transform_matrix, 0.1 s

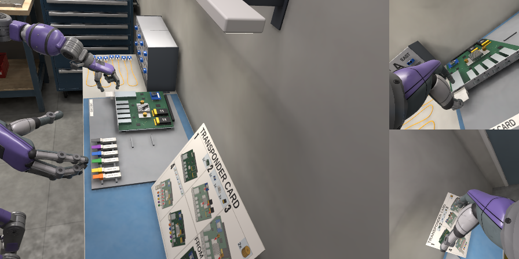R 421 -356 414, 86 43 -27, 35 -89 -30, 96, tips 15 -12 123, 21 106 124, 4 106 125, -13 107 122. L 525 375 81, 17 -1 -99, -99 3 -17, 31, tips 15 -15 124, 15 -78 125, 7 -44 74, -10 -40 66. Base. Camera 487 -845 815, 28 74 -61, 96 -27 11
right matrix: 0.366 0.347 0.863 0.421 -0.171 -0.887 0.429 -0.356 0.915 -0.305 -0.265 0.414; gripper: 0.096; thumb: 0.015 -0.012 0.123; index: 0.021 0.106 0.124; middle: 0.004 0.106 0.125; ring: -0.013 0.107 0.122
left matrix: -0.027 -0.986 0.166 0.525 -1.000 0.026 -0.006 0.375 0.002 -0.166 -0.986 0.081; gripper: 0.031; thumb: 0.015 -0.015 0.124; index: 0.015 -0.078 0.125; middle: 0.007 -0.044 0.074; ring: -0.010 -0.040 0.066
base: 0.000 0.000 0.000

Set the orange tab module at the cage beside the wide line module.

left matrix: -0.045 -0.986 0.163 0.525 -0.999 0.045 -0.001 0.372 -0.007 -0.163 -0.987 0.084; middle: 0.007 -0.044 0.073; ring: -0.010 -0.040 0.065
